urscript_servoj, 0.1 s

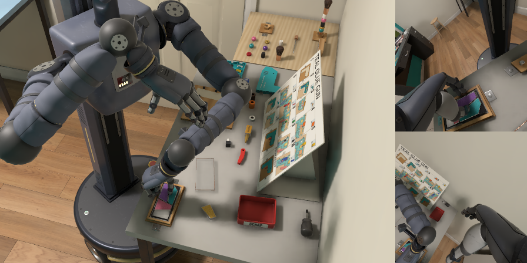R joints 111 41 -61 99 -84 96 -150, 480 -131 433, 1 0 -100, 83 56 1, 96, tips 15 -12 123, 21 106 124, 4 106 125, -13 107 122, -28 104 102. L joints 70 0 -82 83 94 -84 -65, 385 -121 32, 14 10 -98, 81 55 17, 29, tips 15 -24 125, 24 -68 126, 6 -69 126, -10 -40 65, -21 -39 58. Torso joints 611. Base. Camera 1003 -591 1099, -49 49 -72, 71 71 0
servoj([1.9313, 0.7113, -1.0636, 1.7364, -1.4745, 1.6713, -2.6251]) # right
rq_move(0) # right
set_thumb([0.015, -0.012, 0.123]) # right
set_index([0.021, 0.106, 0.124]) # right
set_middle([0.004, 0.106, 0.125]) # right
set_ring([-0.013, 0.107, 0.122]) # right
set_little([-0.028, 0.104, 0.102]) # right
servoj([1.2182, 0.0022, -1.4240, 1.4478, 1.6333, -1.4725, -1.1405]) # left
rq_move(177) # left
set_thumb([0.015, -0.024, 0.125]) # left
set_index([0.024, -0.068, 0.126]) # left
set_middle([0.006, -0.069, 0.126]) # left
set_ring([-0.010, -0.040, 0.065]) # left
set_little([-0.021, -0.039, 0.058]) # left
set_torso([0.611])
set_base([0.000, 0.000, 0.0000])

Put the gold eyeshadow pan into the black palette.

servoj([1.2193, 0.0099, -1.4207, 1.4453, 1.6360, -1.4763, -1.1502]) # left
rq_move(178) # left
set_index([0.023, -0.068, 0.126]) # left
set_middle([0.006, -0.069, 0.125]) # left
set_ring([-0.010, -0.040, 0.066]) # left
set_little([-0.021, -0.039, 0.059]) # left
set_base([0.000, 0.000, 0.0003])
